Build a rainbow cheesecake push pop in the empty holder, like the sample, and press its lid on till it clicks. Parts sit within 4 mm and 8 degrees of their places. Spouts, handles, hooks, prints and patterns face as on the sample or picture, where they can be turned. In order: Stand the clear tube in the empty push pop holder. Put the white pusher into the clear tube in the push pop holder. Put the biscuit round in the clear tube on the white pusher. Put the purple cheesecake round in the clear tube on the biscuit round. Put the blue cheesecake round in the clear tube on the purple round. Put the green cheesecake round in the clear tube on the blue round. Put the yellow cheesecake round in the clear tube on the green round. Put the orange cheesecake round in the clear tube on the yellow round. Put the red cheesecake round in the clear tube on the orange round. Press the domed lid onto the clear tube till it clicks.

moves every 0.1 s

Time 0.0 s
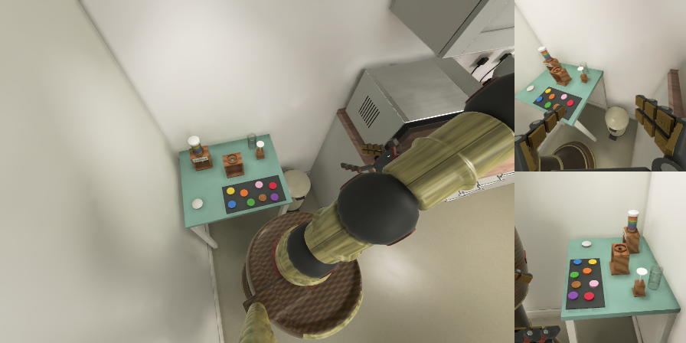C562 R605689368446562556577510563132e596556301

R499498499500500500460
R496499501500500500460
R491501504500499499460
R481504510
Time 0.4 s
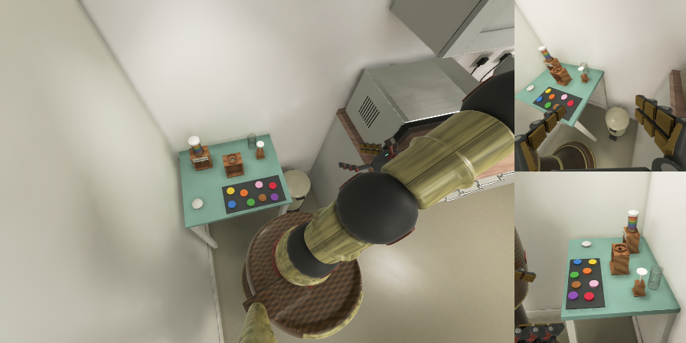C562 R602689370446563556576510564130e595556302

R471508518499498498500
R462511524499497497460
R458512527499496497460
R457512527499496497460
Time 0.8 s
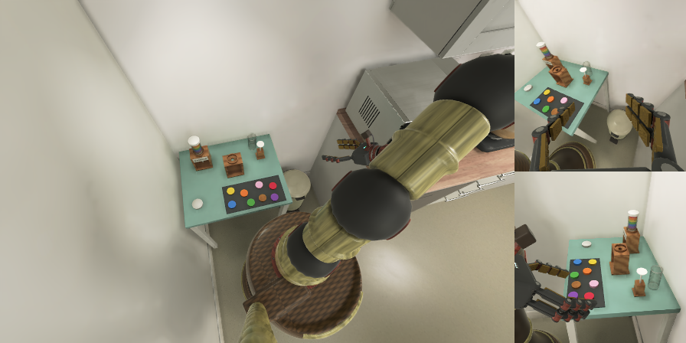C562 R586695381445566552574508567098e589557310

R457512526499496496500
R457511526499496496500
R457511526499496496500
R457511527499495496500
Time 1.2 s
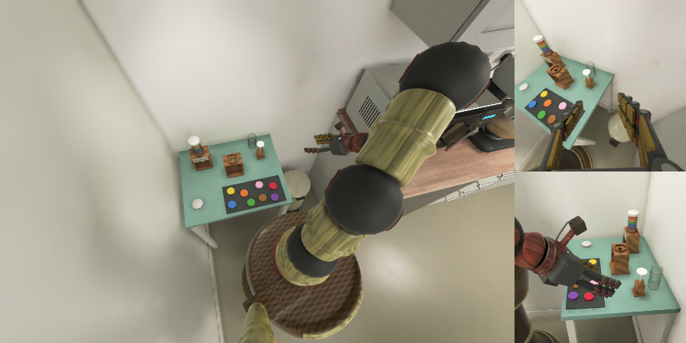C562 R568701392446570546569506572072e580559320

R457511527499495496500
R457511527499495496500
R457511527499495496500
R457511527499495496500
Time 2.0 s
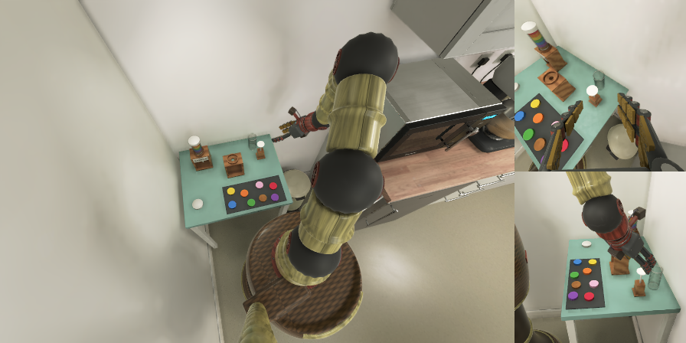C562 R531712416449579534557502582072e558566340

R458514527499496496500
R458515527499496496500
R458516527499496496500
R460519526500496497500
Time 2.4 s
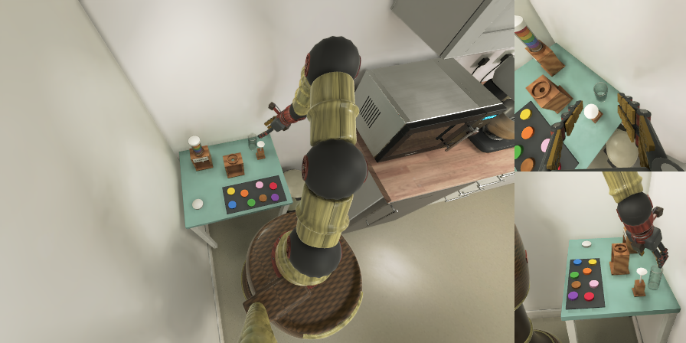C562 R515719427452583529553501585072e546574349

R462522524500496498500
R469523519500497498500
R478523514
R487519508501500499500
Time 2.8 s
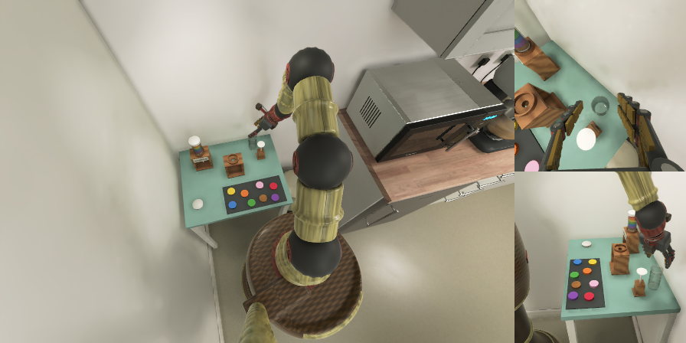C562 R502731435453584526549500587072e538584357

R494513502
R499506500
hold
R500499499
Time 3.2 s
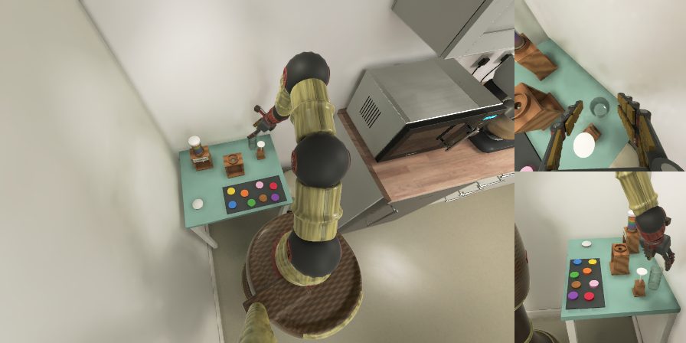C562 R501734436453584527549500587072e536588359

R499499499500500500500
hold
hold
R500498498
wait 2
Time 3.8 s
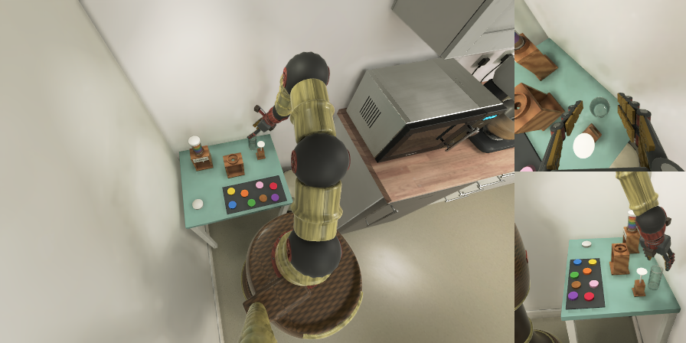C562 R501734436453584526549500587072e536588359

hold
R500498498
R499497497
hold
hold
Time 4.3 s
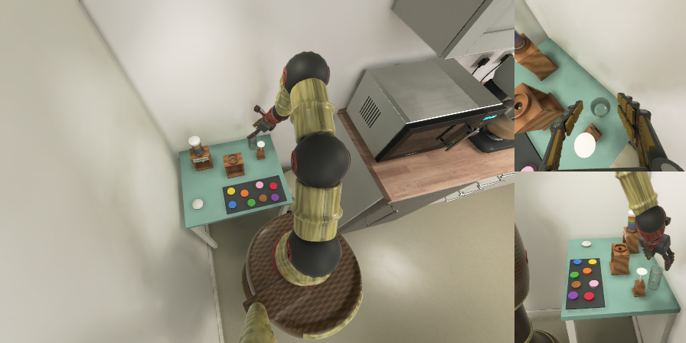C562 R500734436453584526549500587072e536588359

R500498498
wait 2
R497503500
R494511501
R493525501
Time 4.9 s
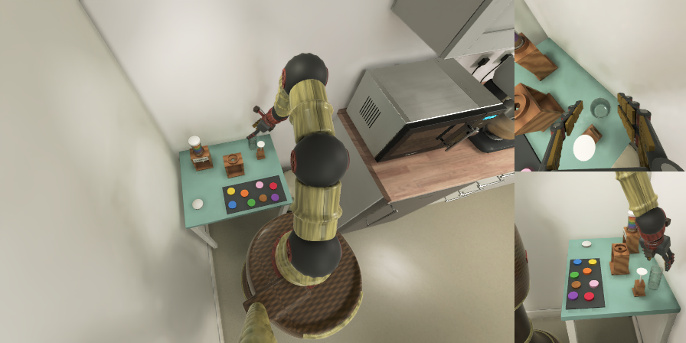C562 R499736437453584526549500587072e535590361

R494535500
R496535499
R499527499
R500516498
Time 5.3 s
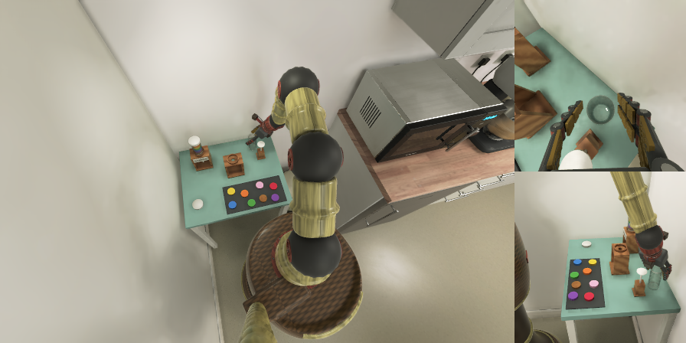C562 R498750437453584526549500587072e535602364

R500508497501500500474
R499503498
R499501498
R500500499
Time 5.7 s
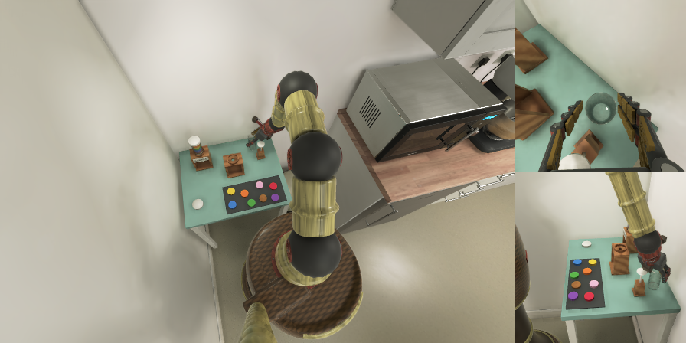C562 R498753437453584527549500587071e534605365

R500499499
hold
hold
hold
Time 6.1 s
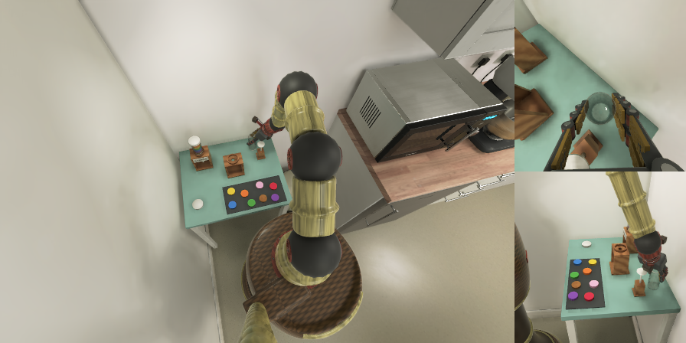C562 R498754437453584526549500587049e534605365

hold
R499492497
R497484495
R494471489
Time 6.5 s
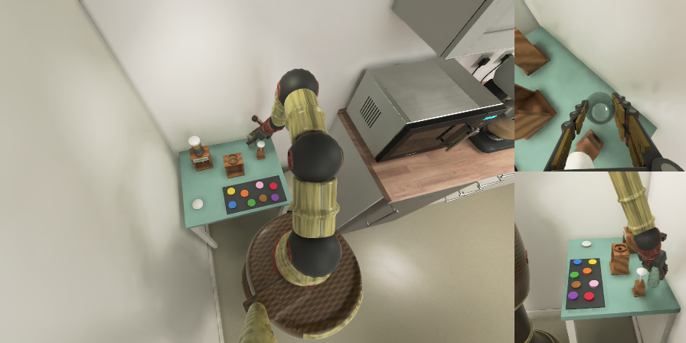C562 R497750436453584527549500587049e534602363

R490462482
R486456477
R483456472
R481458470
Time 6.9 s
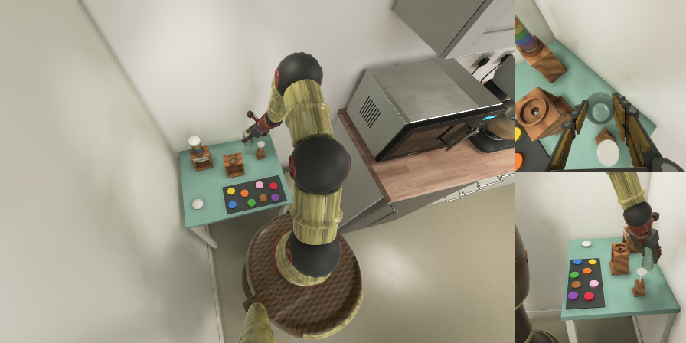C562 R491732426453584527549499587049e531585355

R480461467
R478464464
R477468461
R475476459
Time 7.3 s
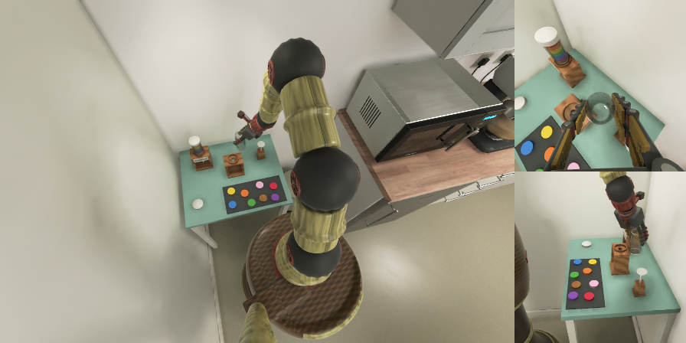C562 R482718411454584527549499587049e526570342

R475483459
R478494464
R483503471
R490508482
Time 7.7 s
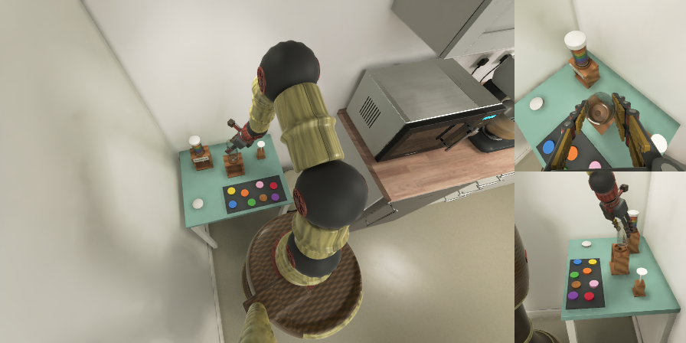C562 R473716398454584527549499587049e522566333

R496508492
R500504498
hold
hold
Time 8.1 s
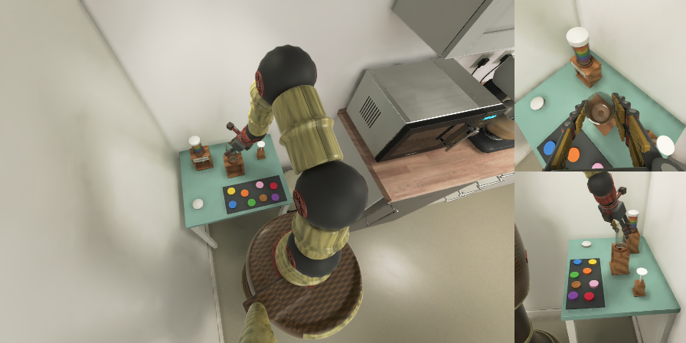C562 R473719397453584527549500587049e521567332

R501498498
hold
hold
hold
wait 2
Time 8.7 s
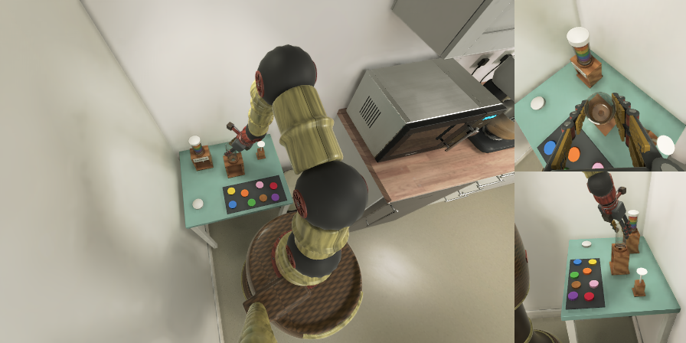C562 R473719397453584527549500587049e521567332

R502498500
hold
hold
hold
R502502499
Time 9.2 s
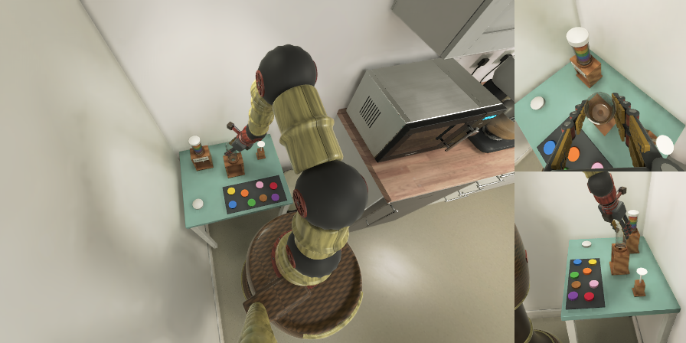C562 R473718397453584527549500587049e521567332

R502504499
R502505499
R502504499
R501504499
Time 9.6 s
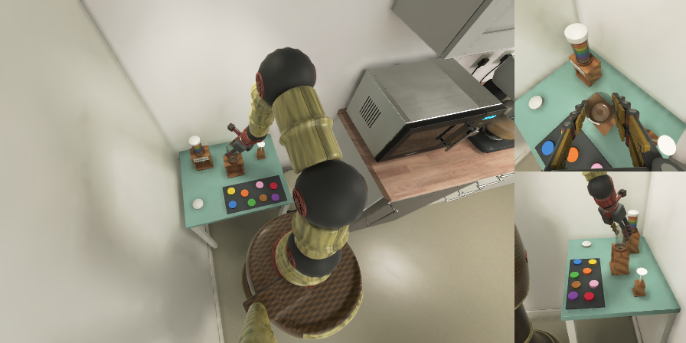C562 R474721397453584526549500587049e521569333

R501504499
R501504499
R501503499500500500521
R501500500
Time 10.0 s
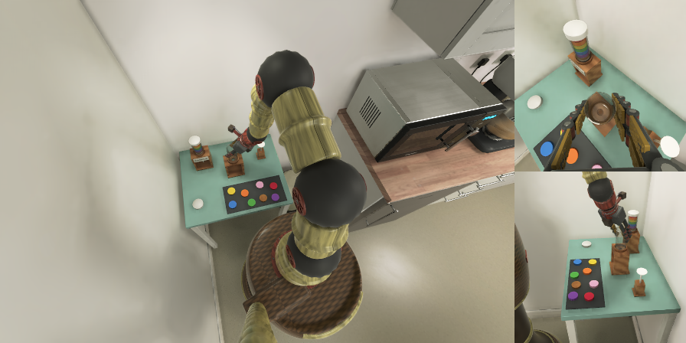C562 R473723397453584526549500587049e521571334

R502500499
hold
hold
R500498499
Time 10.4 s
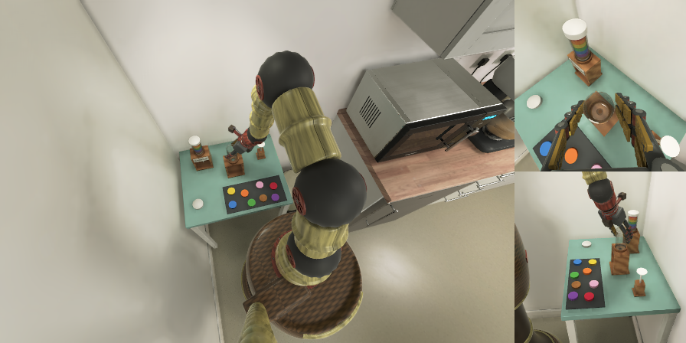C562 R474723397453584526549500587067e521571334

hold
hold
hold
R501492499500500500490
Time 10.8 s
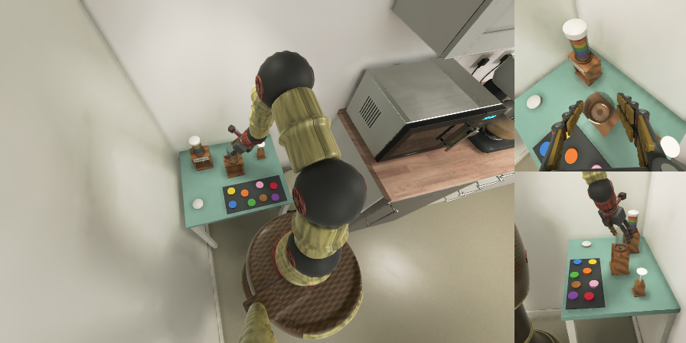C562 R474723397453584526549500587070e521571334

R501485499
R501476499
R502471498
R507470497
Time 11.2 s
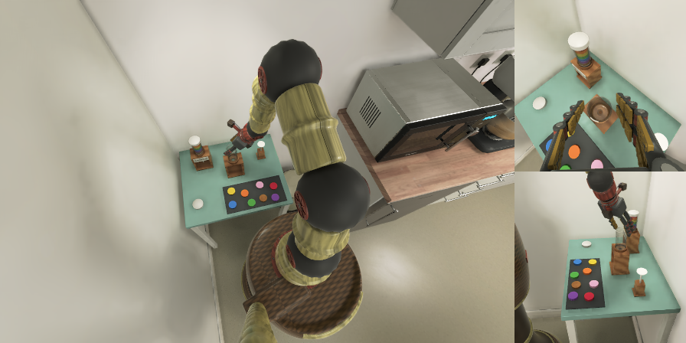C562 R474713397453584527549499587063e522564330

R516475495
R528483498499500499500
R538491505499501498500
R544502514498501498500
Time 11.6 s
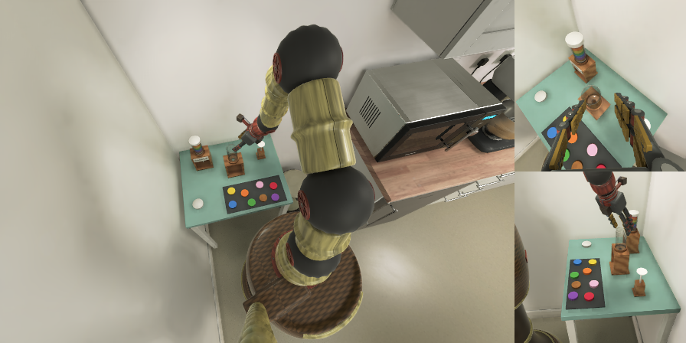C562 R487707398455585526550499587060e528557329

R544511521498501498500
R542519526499501498500
R538522529499501498500
R534524528499501497500
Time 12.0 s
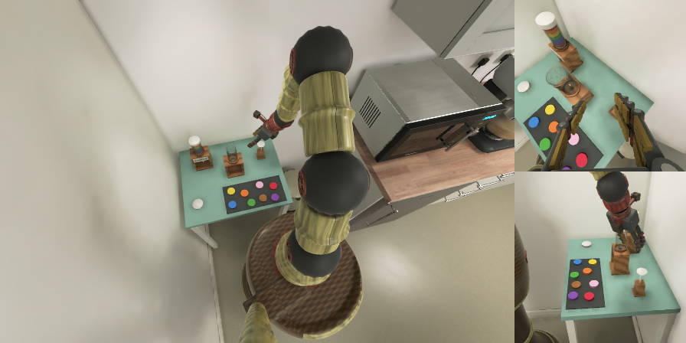C562 R504716410457587524550501586060e536563339

R529525527
R523524522500501498500
R516521516
R509515509
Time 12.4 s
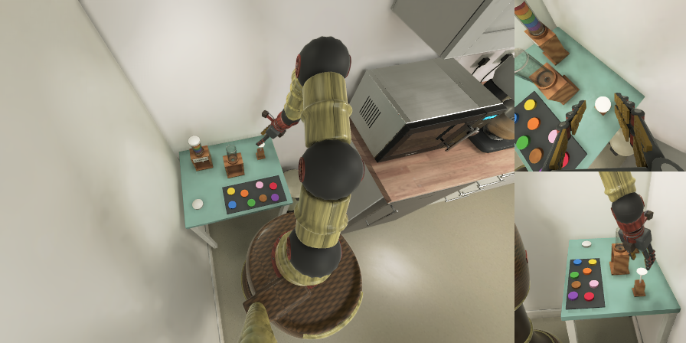C562 R513727419459588524551501586060e541574349

R504509503501501499500
R501503500
hold
hold
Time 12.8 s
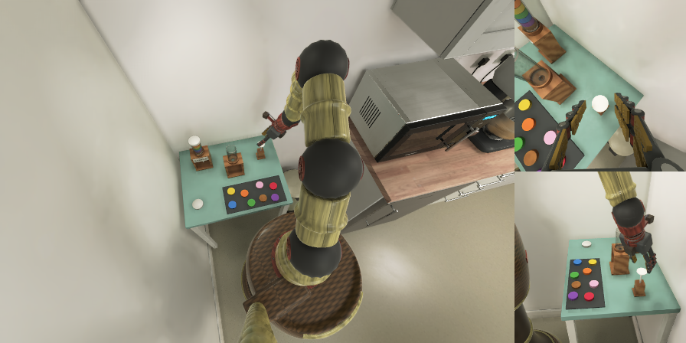C562 R514729420460588525552500586060e542576351

hold
hold
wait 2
R498498497
hold
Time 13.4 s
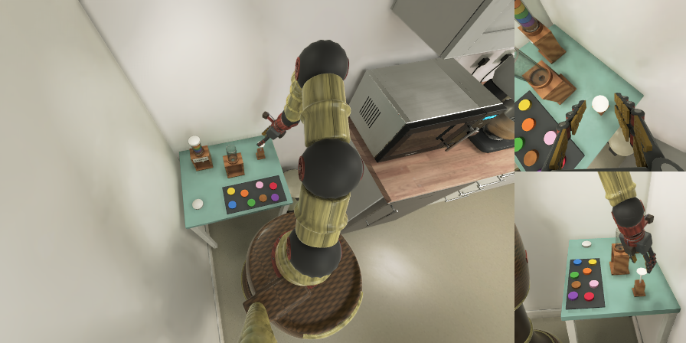C562 R513729419460588524552500586060e541576351

hold
hold
R499505499
R498512498
